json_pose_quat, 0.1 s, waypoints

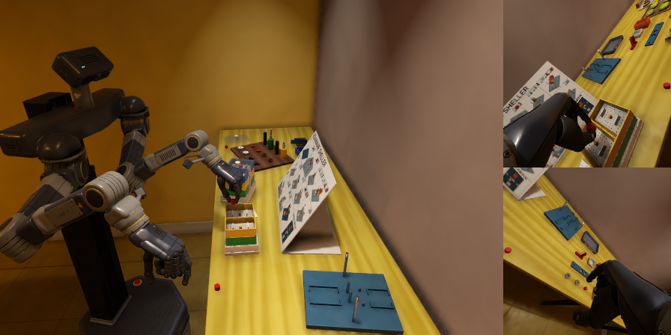R 546 -506 242, 3 -24 -97, 99 14 -1, 39, tips 15 9 124, 15 84 125, 6 43 74, -10 40 66, -22 39 60. L 574 -62 172, 12 -2 -99, -96 26 -12, 4, tips 16 -33 124, 16 -59 125, 7 -45 63, -10 -43 56, -22 -41 51. Base. Camera 847 -990 795, -19 87 -46, 98 20 -2
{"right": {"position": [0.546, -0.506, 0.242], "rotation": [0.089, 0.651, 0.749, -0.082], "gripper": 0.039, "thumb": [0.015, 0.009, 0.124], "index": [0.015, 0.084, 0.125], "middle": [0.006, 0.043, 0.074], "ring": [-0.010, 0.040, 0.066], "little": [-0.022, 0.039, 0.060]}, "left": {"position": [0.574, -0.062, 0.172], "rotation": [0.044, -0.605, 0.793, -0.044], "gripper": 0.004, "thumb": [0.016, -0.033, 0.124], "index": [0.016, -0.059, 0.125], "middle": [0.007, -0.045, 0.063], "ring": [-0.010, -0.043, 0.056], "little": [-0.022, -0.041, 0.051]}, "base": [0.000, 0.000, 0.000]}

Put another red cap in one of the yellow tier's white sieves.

{"right": {"position": [0.546, -0.505, 0.243], "rotation": [0.091, 0.646, 0.753, -0.083], "index": [0.015, 0.083, 0.125], "little": [-0.021, 0.039, 0.060]}, "left": {"position": [0.605, -0.099, 0.135], "rotation": [0.042, -0.578, 0.814, -0.049], "gripper": 0.000, "thumb": [0.016, -0.046, 0.120], "index": [0.018, -0.047, 0.122], "middle": [0.007, -0.045, 0.064], "little": [-0.021, -0.040, 0.053]}}
